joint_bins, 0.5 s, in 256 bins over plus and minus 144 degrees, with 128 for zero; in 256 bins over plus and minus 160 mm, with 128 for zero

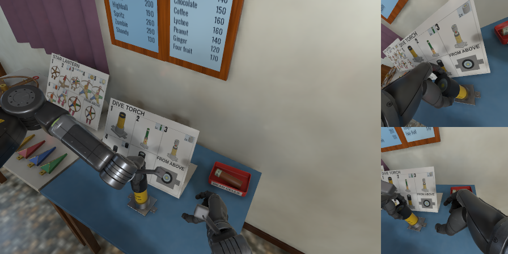R joints 35 64 -20 132 68 -58 72, 440 -173 231, 6 71 -71, 100 -8 0, 36, tips 15 11 124, 15 82 126, 7 43 74, -10 40 66, -21 40 59. L joints 110 18 -106 113 67 -95 125, 461 48 164, 1 0 -100, -87 -50 0, 55, tips 15 -11 125, 24 -81 126, 7 -82 126, -10 -40 66, -21 -39 59. Torso joints 221. Base. Camera 149 -278 819, 67 32 -67, 49 -87 7

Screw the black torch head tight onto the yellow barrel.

128 128 128 128 128 128 128 96 128 128 128 128 128 128 128 128 128 128 128 128 128 128 128 128 126 128 126 131 126 132 96 129 113 126 127 135 127 127 135 127 129 128 126 128 128 126 127 128 128 128
